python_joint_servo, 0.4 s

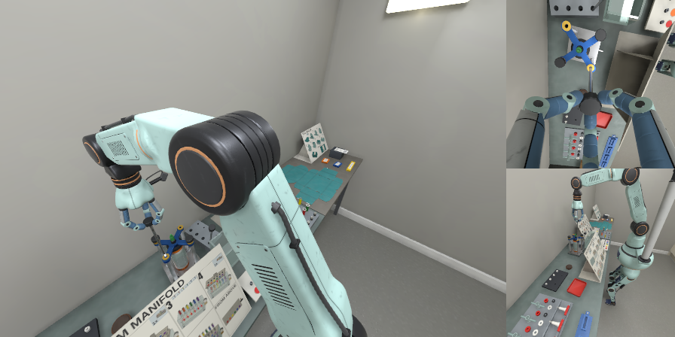R joints -11 19 83 -1 73 -149, 508 95 390, 1 -1 -100, -94 34 -1, 23, tips 0 -20 146, 17 9 146, -17 9 146. Torso joints 309. Base. Camera 29 144 804, 57 -63 -53, -74 -67 0
arm.servo_j([-0.193, 0.328, 1.445, -0.026, 1.275, -2.592])
arm.gripper.move(0.023)
arm.move_thumb(0.000, -0.020, 0.146)
arm.move_index(0.017, 0.009, 0.146)
arm.move_middle(-0.017, 0.009, 0.146)
torso.move(0.309)
base.move(0.000, 0.000, 0.000)

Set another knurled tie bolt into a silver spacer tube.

arm.servo_j([-0.196, 0.325, 1.468, -0.026, 1.255, -2.588])
arm.gripper.move(0.009)
arm.move_thumb(0.000, -0.003, 0.138)
arm.move_index(-0.002, -0.002, 0.135)
arm.move_middle(0.003, -0.002, 0.134)
